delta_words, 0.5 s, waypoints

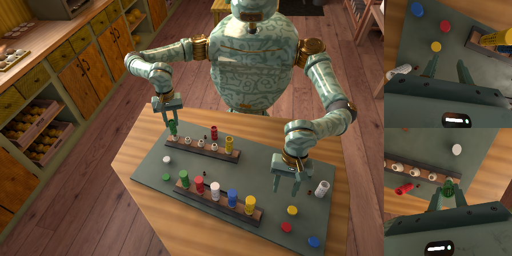R -154 671 649, 2 99 -17, -99 0 -11, 27. L 221 718 359, -10 95 -29, -95 0 32, 45. Base. Camera 808, -8 74 67, 99 11 0

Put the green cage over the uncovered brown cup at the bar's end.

R right 0 tipaway 0 close 2 L right 28 down 37 near 36 tipnear 2 ccw 8 B500500500
